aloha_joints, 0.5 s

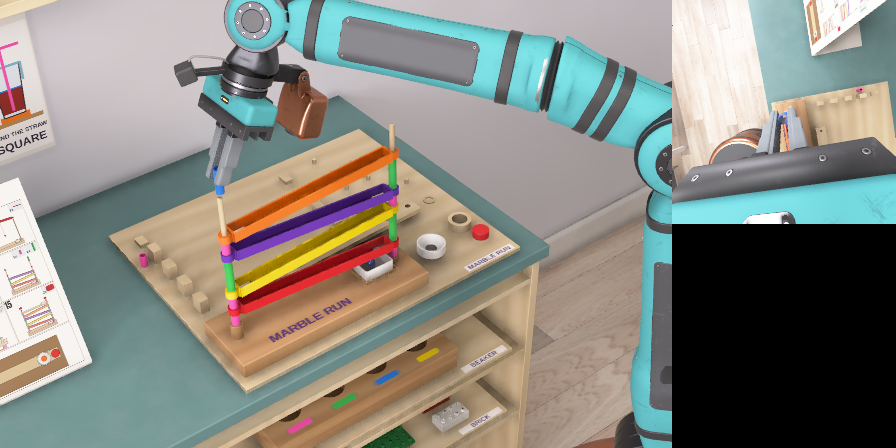R joints -34 0 84 20 82 127, 546 422 337, 2 41 -91, 100 -4 0, 11. Camera -530 1051 1209, 63 -48 -62, -63 -77 -4
[-0.601, -0.005, 1.459, 0.341, 1.430, 2.208, 0.10]

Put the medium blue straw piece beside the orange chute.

[-0.604, -0.012, 1.526, 0.344, 1.371, 2.190, 0.07]
